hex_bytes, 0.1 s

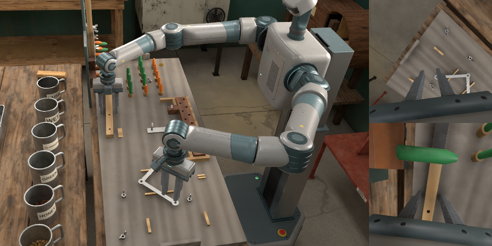R -252 1170 1452, 0 100 0, 99 0 16, 56. L 40 1023 857, 0 100 0, -86 0 51, 34. Base. Camera 1204, 5 64 77, 100 -8 0

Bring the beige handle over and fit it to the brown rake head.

804805801800800800DC3800800800800800800BB0800800800
